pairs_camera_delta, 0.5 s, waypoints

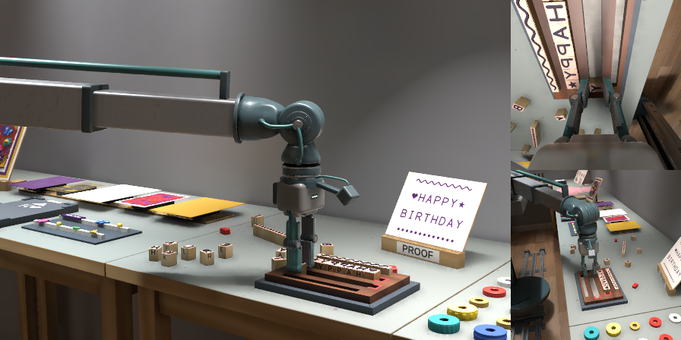R 75 149 1250, 0 99 15, -61 12 -78, 24. Base. Camera 381, 0 -99 -15

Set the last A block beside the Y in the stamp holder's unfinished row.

position x=+0 y=-2 z=+0 grip=+2
